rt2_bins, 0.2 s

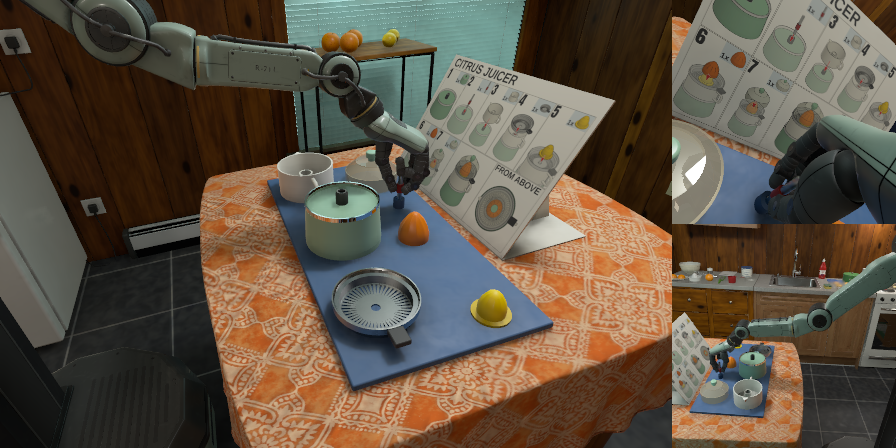R 810 -81 67, 0 0 -100, 97 -26 0, 6, tips 19 43 149, 31 68 150, 8 67 150, -13 48 75. Camera 472 -761 460, 23 81 -54, 95 -30 -4

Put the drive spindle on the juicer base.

0 128 128 146 128 128 128 255 128 128 128 128 128 128 128 128 128 128 129 127
